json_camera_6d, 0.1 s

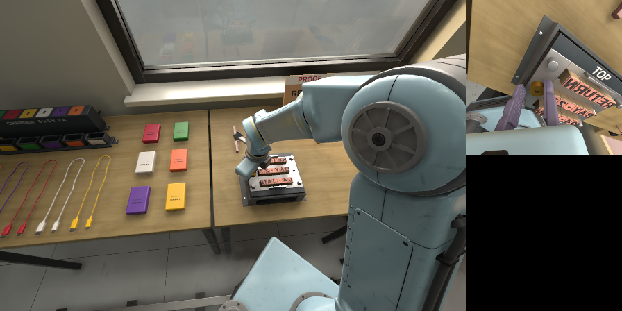R 69 45 630, 0 56 83, 63 -64 43, 31. Base. Camera 628, 0 -57 -82
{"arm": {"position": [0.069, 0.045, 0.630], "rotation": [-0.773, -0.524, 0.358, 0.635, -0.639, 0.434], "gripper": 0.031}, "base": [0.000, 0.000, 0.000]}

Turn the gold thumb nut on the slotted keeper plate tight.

{"arm": {"position": [0.068, 0.044, 0.631], "rotation": [-0.863, -0.418, 0.284, 0.506, -0.713, 0.485], "gripper": 0.037}, "base": [0.000, 0.000, 0.000]}
